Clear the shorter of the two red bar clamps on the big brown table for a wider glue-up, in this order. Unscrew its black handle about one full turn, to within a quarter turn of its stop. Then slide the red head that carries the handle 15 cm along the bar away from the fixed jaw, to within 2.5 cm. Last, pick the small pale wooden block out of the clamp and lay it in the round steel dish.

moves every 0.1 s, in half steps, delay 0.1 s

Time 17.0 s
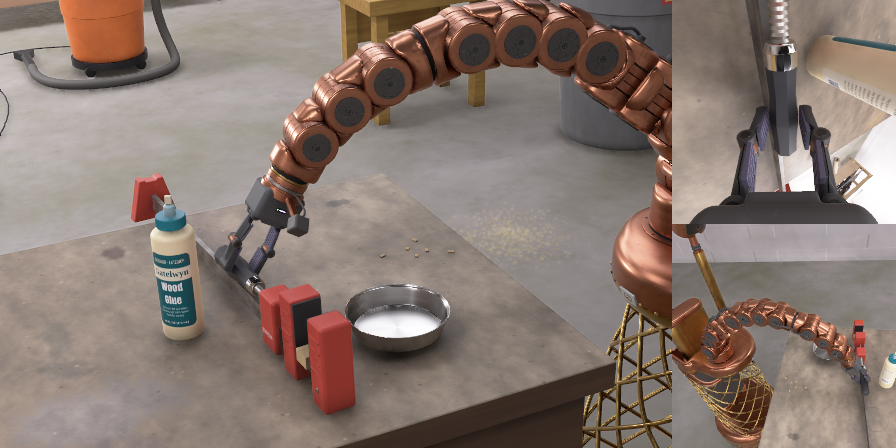C526 R454684601446583486425445462034e540606623

R505502502487504532500
R505502502486506530500
R505502502486506530500
R505502502487506532500e511524503
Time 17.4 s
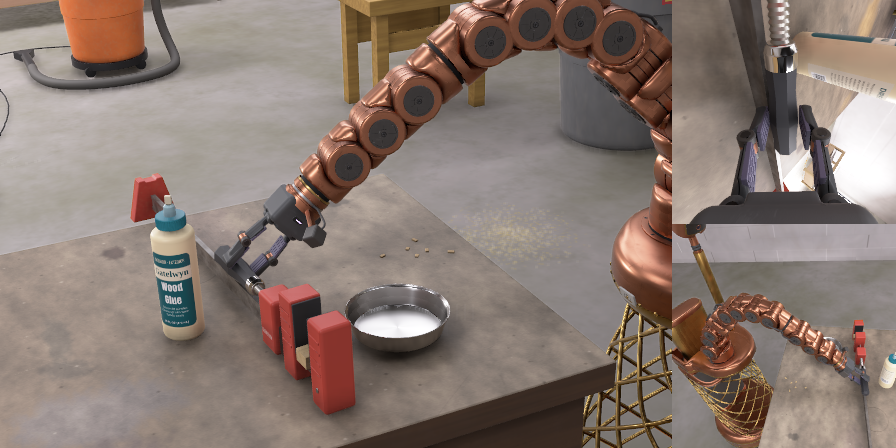C526 R454685601426564480442424471034e546606626

R504502503489506526500
hold
R501500502498502501500
hold
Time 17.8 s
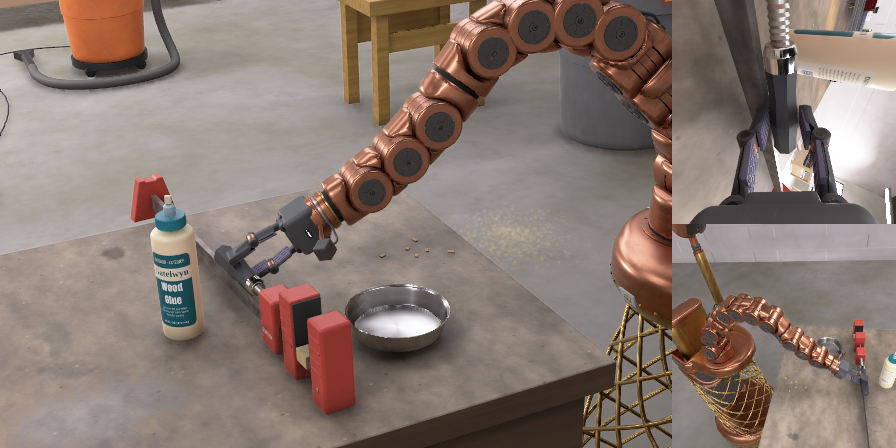C526 R454685601415547478456412480034e547611628

R503500501
R500500500500500500500
hold
hold
hold
R500500500500500500500
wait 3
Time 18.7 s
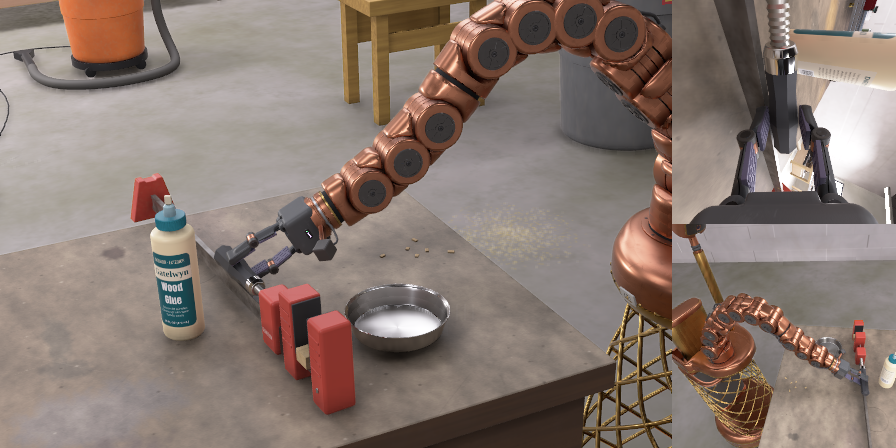C526 R454685601415547478457412480034e547611627

hold
R501500502502500495510
R503498501503500489509
R503498501505498488500
R501496502507498487500
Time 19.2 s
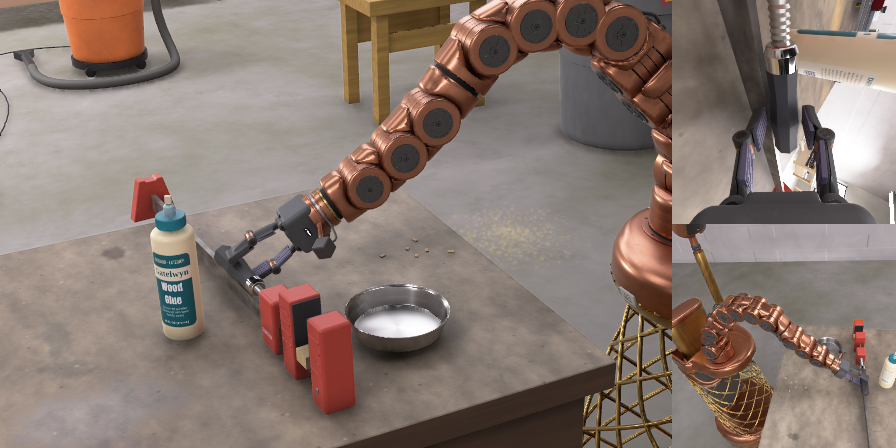C526 R455685601417551478453415478043e547610627

R499500503509498477500
R497496499512496471500
R495494498515496468500
R497496499515496465500
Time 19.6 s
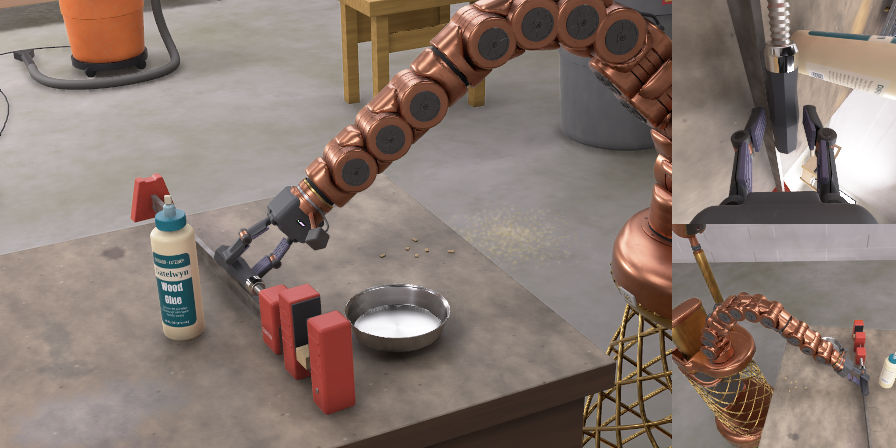C526 R454685601427566481440426471043e547606626

R496498497517496464500
R497498499517498464500
R496496497515498468500
R497496499514498470500
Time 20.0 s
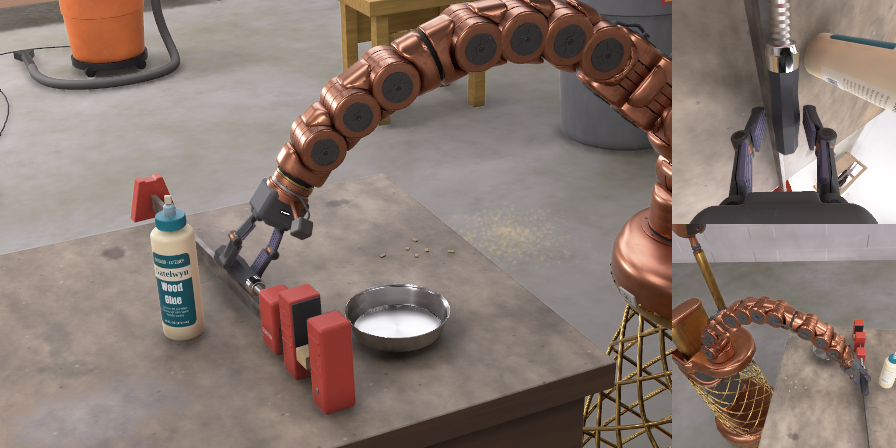C526 R454684601445582488426444463043e541606622

R496500500513498473500
R495498498511500478500
R495502498510500481500
R497500499510500484500e467544481
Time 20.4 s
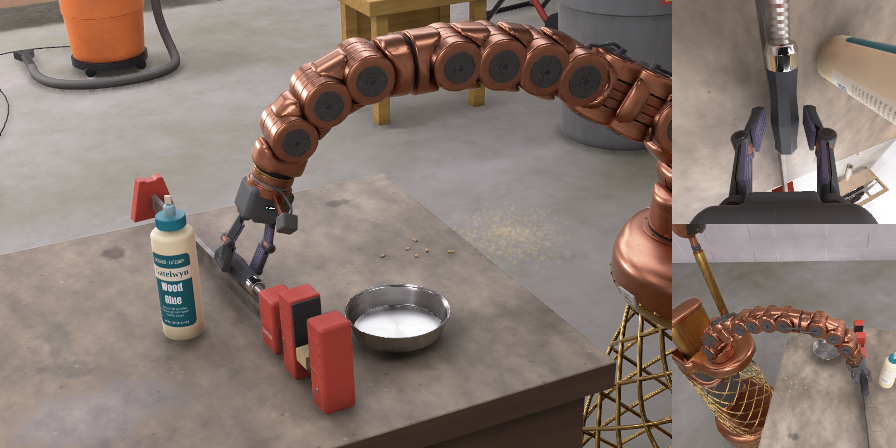C526 R453683601463593496416465457043e533612620

R498502501505500488500
hold
hold
hold
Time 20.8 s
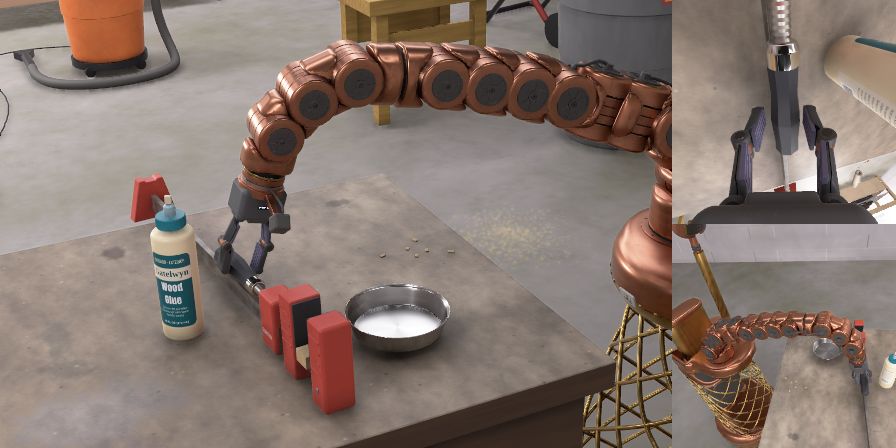C526 R453684601470595499414473456043e529618618

R498498501
hold
R500498500499500503482
R500500500497500506500
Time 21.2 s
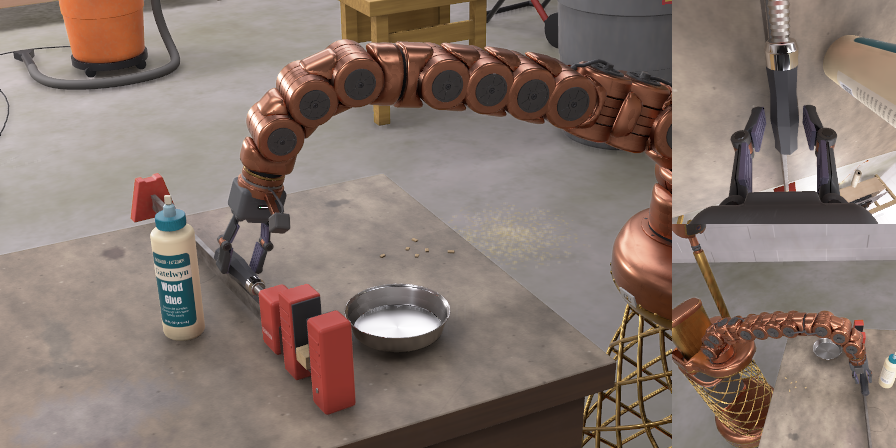C526 R453684601470595499414473456043e529618618

R502500499494500510500
R504502503494500510500
R502500499493500513500
R502502499490500519500
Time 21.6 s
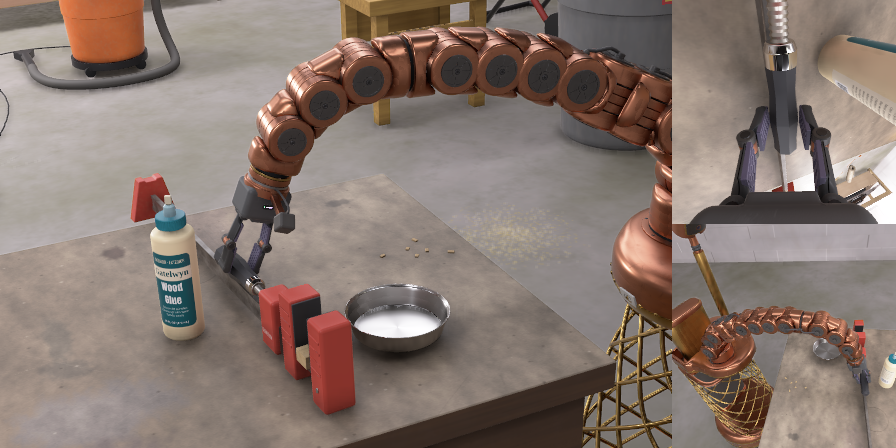C526 R453684601463593496417465458034e532613619

R504502500488500524500
R504502500485500528500
R505504502484502531500
R504504503484502531500
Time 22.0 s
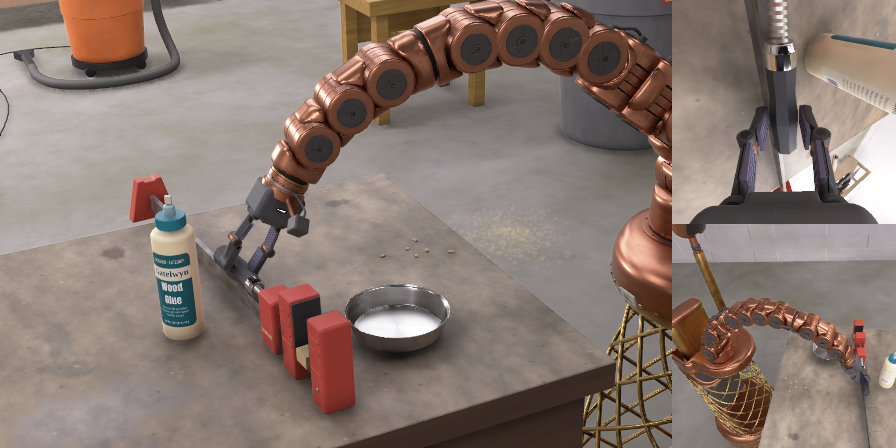C526 R453684601448584488424447462034e540606622

R504504503484502531500
R504504503484504531500
R504504503486504530500
R504504503486506530500e508522523
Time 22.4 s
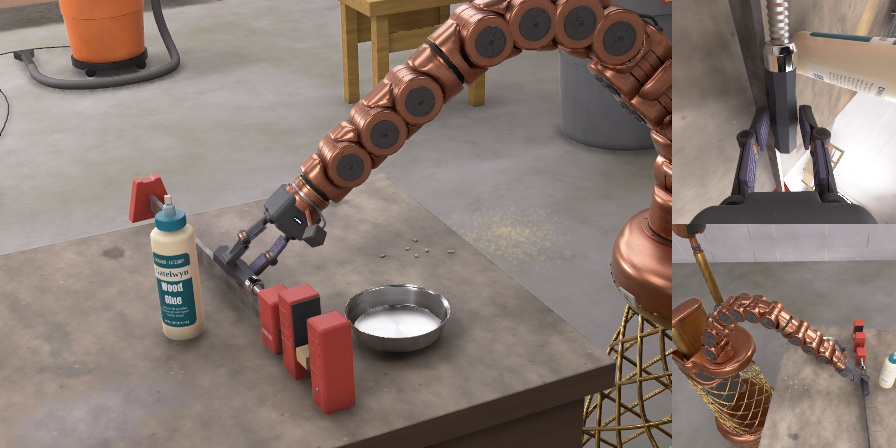C526 R454684601426564479442423472034e546606626

R503504501486506530500
R503504501491504518500
hold
hold
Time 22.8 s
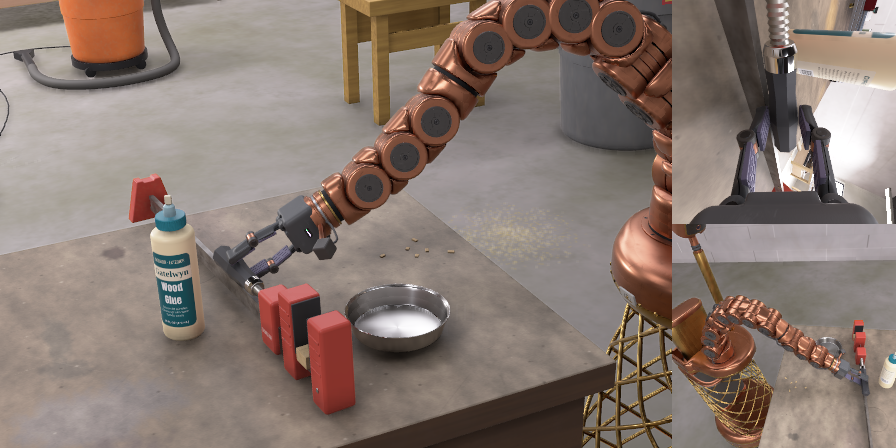C526 R454685601415547477457412480034e547612631

R501502502502498495510
R501500502503498489509
R500498500504498487500
R500496500504498487500
